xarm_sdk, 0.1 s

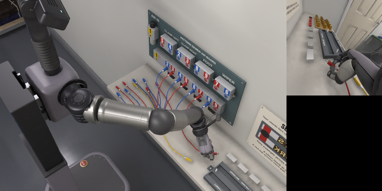R 457 -476 28, 32 -28 -90, -66 -75 0, 1, tips 15 29 90, 16 47 91, 5 37 53, -8 35 48. Base. Camera -155 -865 1269, 36 52 -77, 80 -60 -4
arm.set_servo_cartesian([457.0, -476.4, 27.8, 179.9, -25.2, -41.6])
arm.set_gripper_position(10)
arm.move_thumb(14.5, 28.7, 89.6)
arm.move_index(15.5, 47.1, 91.1)
arm.move_middle(5.4, 37.4, 53.1)
arm.move_ring(-8.3, 35.2, 47.8)
base.move(0.0, 0.0, 0.0)

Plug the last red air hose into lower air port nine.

arm.set_servo_cartesian([456.6, -476.5, 29.3, 179.9, -25.2, -41.6])
arm.set_gripper_position(0)
arm.move_thumb(16.0, 36.9, 85.6)
arm.move_index(17.1, 39.1, 86.7)
arm.move_middle(5.4, 38.2, 52.1)
arm.move_ring(-8.2, 35.7, 47.4)
